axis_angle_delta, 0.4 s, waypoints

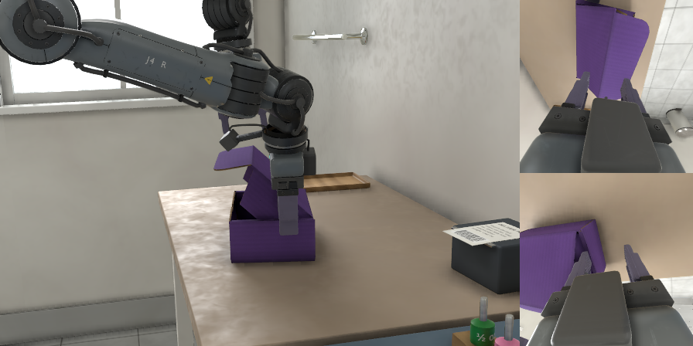R 423 -79 895, 10 22 -97, -32 -92 -24, 63. L 413 93 1025, 11 -5 -99, -94 33 -12, 59. Base. Camera 54 -996 1182, 33 92 -21, 94 -34 -3

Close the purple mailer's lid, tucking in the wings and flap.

right position: -0.3 0.9 -0.9; rotation: 0.03 -0.15 -0.99 0.8
left position: -1.8 -2.2 -4.9; rotation: -0.30 -0.95 -0.09 5.3
base: 0.0 0.0 0.0
